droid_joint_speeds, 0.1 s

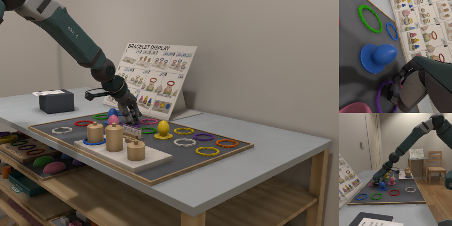R joints -45 37 96 6 -31, 521 450 806, 32 -12 -94, 35 94 0, 0, tips 18 36 106, 19 54 108, 6 44 71. Torso joints 488. Base. Camera 551 -781 1135, 7 97 -23, 100 -7 0

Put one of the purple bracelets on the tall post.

[0.00, -0.10, -0.02, 0.13, 0.00, 1.00, 0.000, 0.000, 0.000, 0.000, 0.000, 0.000, 0.000, 0.001, -0.014, 0.000, 0.000, 0.000, 0.00]
